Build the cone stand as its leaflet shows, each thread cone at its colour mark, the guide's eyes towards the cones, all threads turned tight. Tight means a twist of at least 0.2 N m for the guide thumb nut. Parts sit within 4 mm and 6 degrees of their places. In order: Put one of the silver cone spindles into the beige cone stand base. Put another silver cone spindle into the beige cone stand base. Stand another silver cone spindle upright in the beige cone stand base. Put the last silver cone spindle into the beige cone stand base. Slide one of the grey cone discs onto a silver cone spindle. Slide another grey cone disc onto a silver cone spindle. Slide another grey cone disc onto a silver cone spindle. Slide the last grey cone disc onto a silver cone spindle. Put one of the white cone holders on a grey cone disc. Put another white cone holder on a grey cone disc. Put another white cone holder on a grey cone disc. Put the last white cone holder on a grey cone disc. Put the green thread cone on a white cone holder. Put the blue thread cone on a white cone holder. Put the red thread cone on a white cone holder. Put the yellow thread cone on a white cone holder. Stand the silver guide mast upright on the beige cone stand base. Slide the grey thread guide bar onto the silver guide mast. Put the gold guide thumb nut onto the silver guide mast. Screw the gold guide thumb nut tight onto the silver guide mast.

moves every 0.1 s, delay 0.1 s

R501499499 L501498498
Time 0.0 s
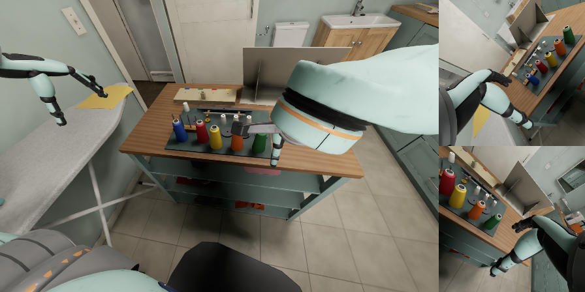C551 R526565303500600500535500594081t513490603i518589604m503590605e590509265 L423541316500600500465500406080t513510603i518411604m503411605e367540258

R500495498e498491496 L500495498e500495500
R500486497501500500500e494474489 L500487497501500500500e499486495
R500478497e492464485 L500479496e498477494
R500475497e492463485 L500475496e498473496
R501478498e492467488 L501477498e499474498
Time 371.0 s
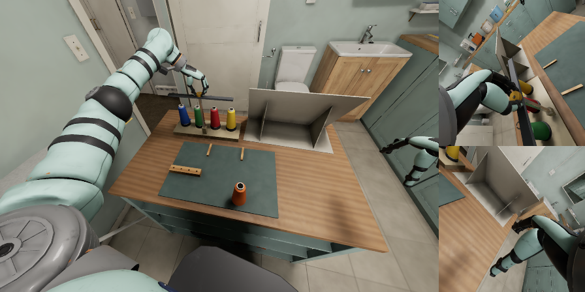C548 R605580303500600500521500598081t513490603i518589604m503590605e626524211 L473576394500600500400500494016t514475604i521447605m504446605e430545327

Lt499478491i498511496m501511495
Lt499491497i499505498m501505498
Lt500501500i500499500m499500500
Lm499499500
Lt500501500i500498500m500498500
Lt499501500i500498500m500498500
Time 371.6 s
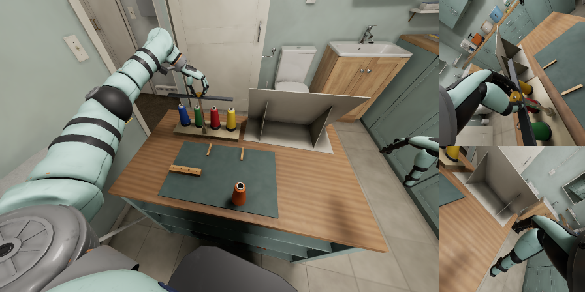C548 R605580303500600500521500598081t513490603i518589604m503590605e626524211 L473576394500600500400500494020t514478604i521446605m504444605e430545327

Lt499504500i500495500m500496500
Lt499506500i500494500m501493500
Li499495500m501495500
Li499497500
hold
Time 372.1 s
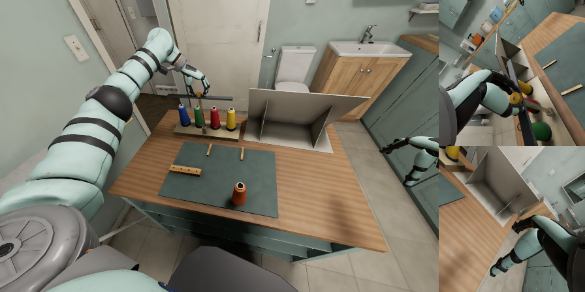C548 R605580303500600500521500598081t513490603i518589604m503590605e626524211 L473576394500600500400500494033t513484604i520439605m505438605e430545327

hold
hold
Lm501500500
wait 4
L499499499500491500500
L499499499500481500500e476501494
L498498498500472500500
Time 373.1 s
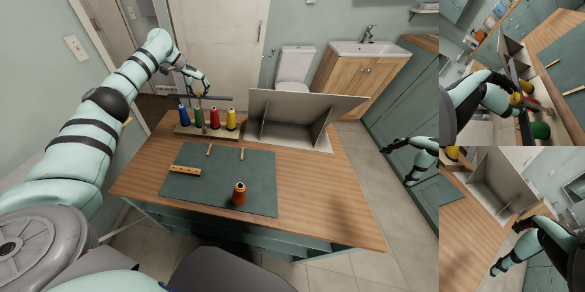C548 R605580303500600500521500598081t513490603i518589604m503590605e626524211 L473576394500600500402500480034t513484604i520438605m506438605e424546325

L498498498500464500500
L499499498500460500500
L500498499501460499500
L501498499501461499500
L501499499500462499500
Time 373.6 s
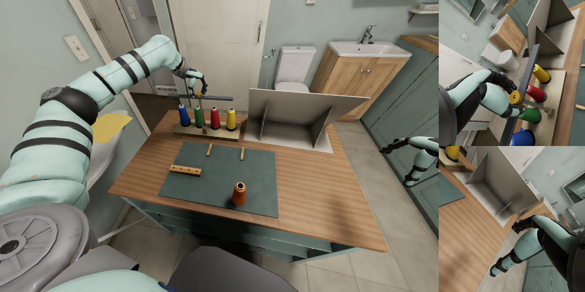C548 R605580303500600500521500598081t513490603i518589604m503590605e626524211 L473576394500600500441500419034t513484604i520438605m506438605e411541320

L501498499500469499500
L500498498500477500500
L500498498500488500500
hold
hold
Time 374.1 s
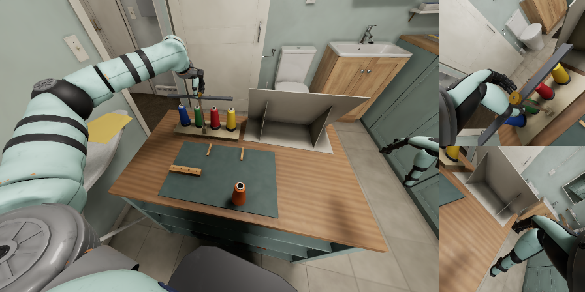C548 R605580303500600500521500598081t513490603i518589604m503590605e626524211 L473576394500600500473500404034t513484604i520438605m506438605e412538320

L499499499500500500500t500498500i500501500m500502500
Lt500492500i500507500m500508500
Lt500489500i500510500m500511500
Lt500497500i500501500m500501500
Lt501489497i499503499m499504498
Lt502479492i499508497m499509495
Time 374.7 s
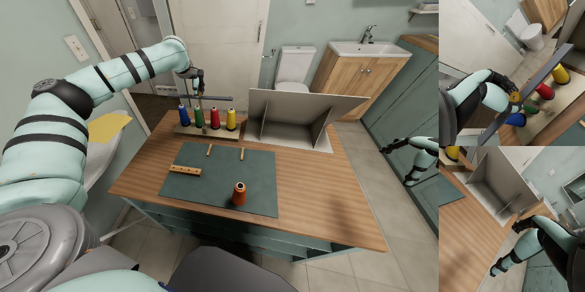C548 R605580303500600500521500598081t513490603i518589604m503590605e626524211 L473576394500600500473500404022t513478604i520444605m506443605e412538320

L499498499500501500500t502474490i499512496m499514494
L500498499500505500500t502477491
L500498498500511500500t500483494i499509498m500511496
L499498498500518500500t500484495i499507499
L499498499500523500500i499507498
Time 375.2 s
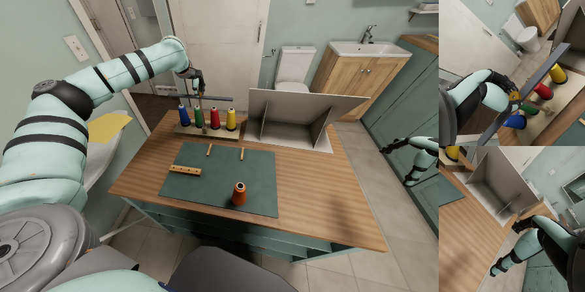C548 R605580303500600500521500598081t513490603i518589604m503590605e626524211 L473576394500600500462500408017t515475604i520446605m505445604e411539320

L500498499500525500500t498481493i498509497
L500498498500525500500t497478491i498511496m500511495
L500498498501521500500t497475490i498512496m500512495
L500498498501515499500
L500498498500508500500t496476490
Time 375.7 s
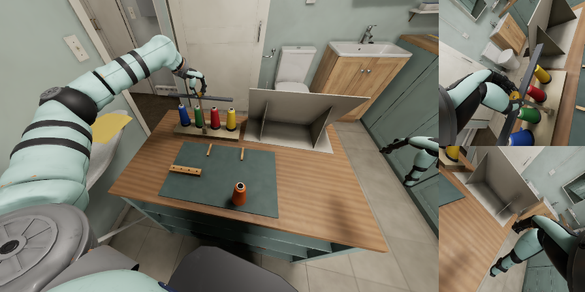C548 R605580303500600500521500598081t513490603i518589604m503590605e626524211 L473576394500600500427500432016t518474604i520445605m505446604e412543321

Lt494476490
hold
hold
hold
L500498499500508500500t493476489
L500498499500515500500
